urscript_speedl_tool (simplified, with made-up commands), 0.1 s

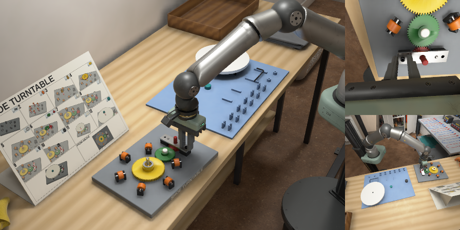R 33 945 1077, 0 100 0, -80 0 60, 18. Base. Camera 1003, -1 61 79, 100 1 0

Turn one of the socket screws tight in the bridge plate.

speedl(in_tool([0.000, 0.000, 0.000, 0.00, 0.00, 0.00]), a=5)
rq_move(201)
set_base([0.000, 0.000, 0.00])
